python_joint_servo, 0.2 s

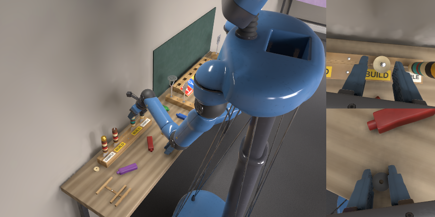R joints -40 -25 106 -12 -52 -156, 327 -53 19, 47 19 -87, 36 -93 0, 27. L joints -38 20 84 -11 -75 -158, 564 -106 162, 48 -14 -86, -27 -96 1, 42. Torso joints 782. Base. Camera -54 1046 1296, 27 -72 -64, -93 -38 3
right.servo_j([-0.705, -0.437, 1.842, -0.204, -0.913, -2.724])
right.gripper.move(0.027)
left.servo_j([-0.655, 0.343, 1.465, -0.187, -1.312, -2.759])
left.gripper.move(0.042)
torso.move(0.782)
base.move(0.000, 0.000, 0.000)

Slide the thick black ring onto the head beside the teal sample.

right.servo_j([-0.705, -0.436, 1.840, -0.205, -0.913, -2.723])
right.gripper.move(0.000)
left.servo_j([-0.644, 0.259, 1.602, -0.169, -1.351, -2.551])
